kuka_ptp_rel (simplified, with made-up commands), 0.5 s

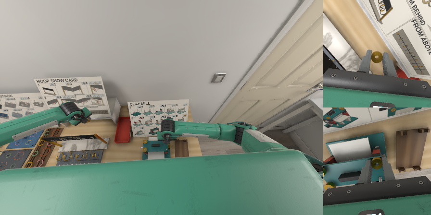R joints 38 27 -82 115 -139 92 84, 358 -49 121, 0 0 -100, -2 -100 0, 24. L joints 54 73 -85 107 -132 62 93, 517 486 183, 27 21 -94, 71 -71 4, 26. Torso joints 907. Base. Camera 128 -3 838, 58 -4 -82, -6 -100 0

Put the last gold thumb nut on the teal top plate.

R: PTP_REL {A1 -9.18, A2 -1.81, A3 10.24, A4 0.00, A5 -5.68, A6 5.42, A7 34.71}
R: GRIP(0.0)
L: GRIP(0.0)
